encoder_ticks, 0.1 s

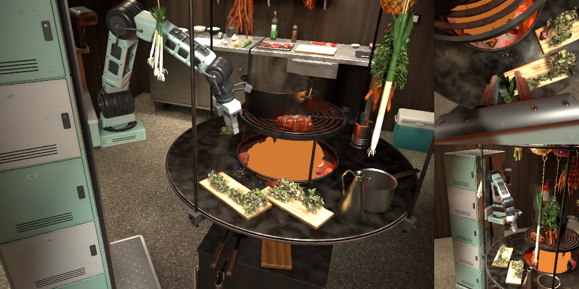R joints 82 23 38 104 -2 49 -53, 564 -480 211, 26 4 -97, 12 -99 -1, 32. Torso joints 811. Camera 54 -1527 776, 35 81 -48, 92 -39 1
2984,2309,2485,3227,2027,2611,1449,32,811

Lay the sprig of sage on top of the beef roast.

2938,2288,2458,3129,2042,2698,1572,31,810
